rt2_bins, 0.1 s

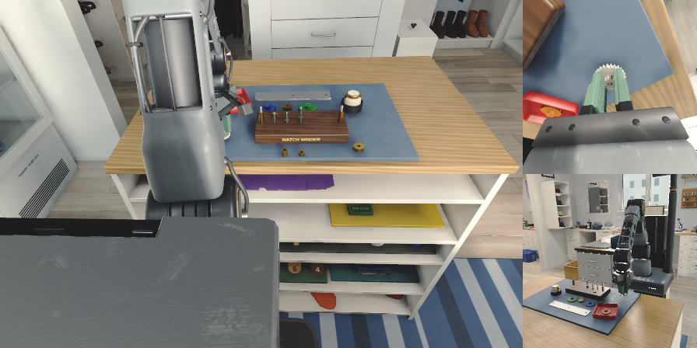R 443 44 45, 0 0 -100, -87 49 0, 15. Base. Camera -208 -115 503, 73 7 -68, 5 -100 -5

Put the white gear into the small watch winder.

0 130 121 142 128 128 135 255 128 128 128
